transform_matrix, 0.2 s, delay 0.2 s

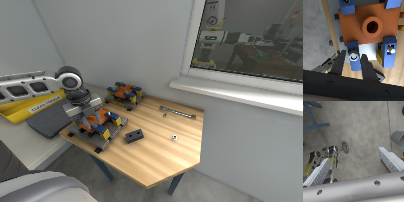R 269 -419 206, 0 0 -100, -7 -100 0, 110. L 270 386 109, 0 0 -100, 94 -34 0, 34. Base. Camera 118 37 452, 71 34 -61, 43 -90 0
right matrix: 0.997 -0.075 0.003 0.269 -0.075 -0.997 0.002 -0.419 0.003 -0.003 -1.000 0.206; gripper: 0.110
left matrix: 0.343 0.939 0.000 0.270 0.939 -0.343 0.000 0.386 0.000 0.000 -1.000 0.109; gripper: 0.034
base: 0.000 0.000 0.000

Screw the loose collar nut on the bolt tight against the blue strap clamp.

left matrix: -0.147 0.989 0.001 0.270 0.989 0.147 0.000 0.385 0.000 0.001 -1.000 0.109; gripper: 0.000
